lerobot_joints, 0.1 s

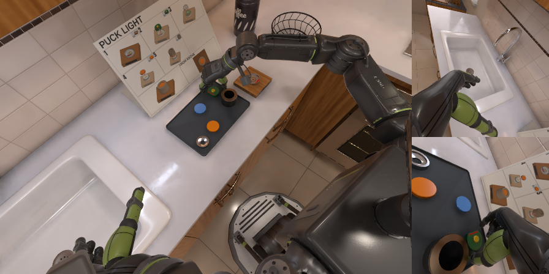R joints 93 28 -88 77 91 -56 -13, 603 -56 31, 13 -7 -99, 51 86 1, 39, tips 15 10 125, 15 84 125, 6 43 74, -10 40 66, -21 39 60. L joints 41 130 13 124 -72 89 -36, 305 376 350, 80 -19 -56, 0 -95 32, 96, tips 15 12 123, 21 -106 124, 4 -106 125, -13 -107 122, -28 -104 102. Torso joints 345. Base. Camera 183 267 684, 38 -24 -90, -62 -78 -5
{"right_j1.pos": 93.0, "right_j2.pos": 27.7, "right_j3.pos": -87.9, "right_j4.pos": 77.0, "right_j5.pos": 90.8, "right_j6.pos": -55.6, "right_j7.pos": -12.6, "right_grip.pos": 40, "right_thumb_x.pos": 15.1, "right_thumb_y.pos": 9.8, "right_thumb_z.pos": 124.6, "right_index_x.pos": 15.4, "right_index_y.pos": 83.9, "right_index_z.pos": 125.3, "right_middle_x.pos": 5.8, "right_middle_y.pos": 43.3, "right_middle_z.pos": 74.2, "right_ring_x.pos": -9.7, "right_ring_y.pos": 40.3, "right_ring_z.pos": 66.3, "right_little_x.pos": -21.3, "right_little_y.pos": 39.1, "right_little_z.pos": 60.0, "left_j1.pos": 40.9, "left_j2.pos": 130.0, "left_j3.pos": 13.2, "left_j4.pos": 124.0, "left_j5.pos": -72.2, "left_j6.pos": 89.0, "left_j7.pos": -36.1, "left_grip.pos": 100, "left_thumb_x.pos": 15.0, "left_thumb_y.pos": 12.0, "left_thumb_z.pos": 123.1, "left_index_x.pos": 21.1, "left_index_y.pos": -105.6, "left_index_z.pos": 124.2, "left_middle_x.pos": 3.9, "left_middle_y.pos": -106.2, "left_middle_z.pos": 125.3, "left_ring_x.pos": -12.6, "left_ring_y.pos": -106.9, "left_ring_z.pos": 121.5, "left_little_x.pos": -28.1, "left_little_y.pos": -104.4, "left_little_z.pos": 102.2, "t1.pos": 345.4, "forward.pos": 0.0, "left.pos": 0.0, "turn_left.pos": 0.0}

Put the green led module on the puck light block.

{"right_j1.pos": 92.6, "right_j2.pos": 27.7, "right_j3.pos": -88.1, "right_j4.pos": 77.1, "right_j5.pos": 90.5, "right_j6.pos": -55.2, "right_j7.pos": -12.5, "right_grip.pos": 41, "right_thumb_x.pos": 15.2, "right_thumb_y.pos": 10.1, "right_thumb_z.pos": 124.8, "right_index_x.pos": 15.4, "right_index_y.pos": 84.1, "right_index_z.pos": 125.3, "right_middle_x.pos": 5.8, "right_middle_y.pos": 43.4, "right_middle_z.pos": 73.7, "right_ring_x.pos": -9.7, "right_ring_y.pos": 40.3, "right_ring_z.pos": 65.6, "right_little_x.pos": -21.2, "right_little_y.pos": 39.1, "right_little_z.pos": 60.5, "left_j1.pos": 40.9, "left_j2.pos": 130.0, "left_j3.pos": 13.2, "left_j4.pos": 124.0, "left_j5.pos": -72.2, "left_j6.pos": 88.9, "left_j7.pos": -36.1, "left_grip.pos": 100, "left_thumb_x.pos": 15.0, "left_thumb_y.pos": 11.9, "left_thumb_z.pos": 123.1, "left_index_x.pos": 21.1, "left_index_y.pos": -105.6, "left_index_z.pos": 124.2, "left_middle_x.pos": 3.9, "left_middle_y.pos": -106.2, "left_middle_z.pos": 125.3, "left_ring_x.pos": -12.6, "left_ring_y.pos": -106.9, "left_ring_z.pos": 121.5, "left_little_x.pos": -28.1, "left_little_y.pos": -104.4, "left_little_z.pos": 102.2, "t1.pos": 345.4, "forward.pos": 0.0, "left.pos": 0.0, "turn_left.pos": 0.0}
